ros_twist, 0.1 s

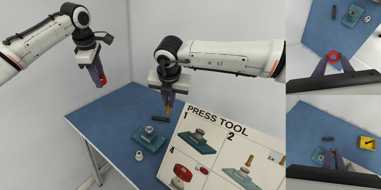R 610 -57 1065, 41 -12 -90, -28 -96 0, 13. L 668 240 1127, 32 0 -95, -94 -8 -32, 49. Base. Camera 159 8 1391, 84 8 -54, 9 -100 0

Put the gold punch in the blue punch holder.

right_twist: {linear: {x: -0.044, y: 0.178, z: -0.125}, angular: {x: 0.07, y: 0.01, z: -0.24}}
right_gripper: {position: 0.000}
left_twist: {linear: {x: 0.000, y: 0.000, z: 0.000}, angular: {x: 0.00, y: 0.00, z: 0.00}}
left_gripper: {position: 0.039}
cmd_vel: {linear: {x: 0.000, y: 0.000}, angular: {z: 0.00}}
